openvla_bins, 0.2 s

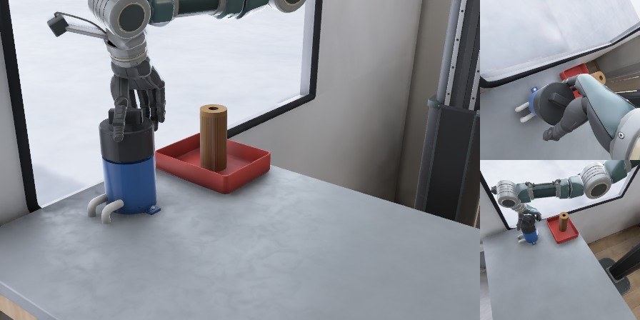R -188 -50 960, -3 98 18, 9 -18 98, 96, tips 16 -16 121, 21 109 123, 5 110 124, -13 110 120, -27 102 103. Base. Camera 1298, 2 -92 -40

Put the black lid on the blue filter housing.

126 127 129 127 52 95 255 128 128 128 128 130 127 128 129 127 128 128 128 128 130 127 128 128 128
